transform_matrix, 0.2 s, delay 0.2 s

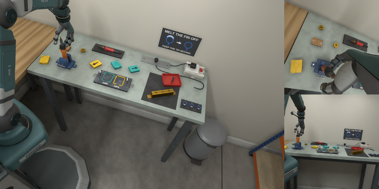R 493 233 157, -59 5 -80, 80 -6 -59, 49, tips 15 16 124, 24 78 125, 7 81 126. Base. Camera 23 -530 860, 55 27 -79, 59 -79 14
matrix: 0.076 0.802 -0.593 0.493 0.997 -0.059 0.049 0.233 0.005 -0.595 -0.804 0.157; gripper: 0.049; thumb: 0.015 0.016 0.124; index: 0.024 0.078 0.125; middle: 0.007 0.081 0.126
base: 0.000 0.000 0.000

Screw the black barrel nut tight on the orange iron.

matrix: 0.852 0.415 -0.318 0.493 0.523 -0.682 0.511 0.238 -0.005 -0.602 -0.799 0.156; gripper: 0.034; thumb: 0.015 0.015 0.124; index: 0.024 0.076 0.125; middle: 0.006 0.070 0.124
